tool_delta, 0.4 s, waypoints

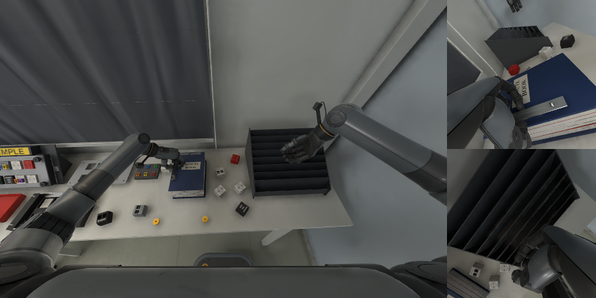R 249 469 374, -87 50 -3, 50 87 2, 13, tips 17 32 123, 25 62 125, 6 61 125, -14 62 121. L -236 635 409, 11 99 -6, -94 9 -32, 10, tips 17 -27 107, 25 -62 109, 6 -45 63, -14 -43 56. Base. Head 0 50. Camera 722, 0 77 64, 100 0 0

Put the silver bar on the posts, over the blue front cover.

R500500500500500500501t500500500i500500500m500500500r500500500 L500500500500500500516t500512502i501490500m500501509r500503509
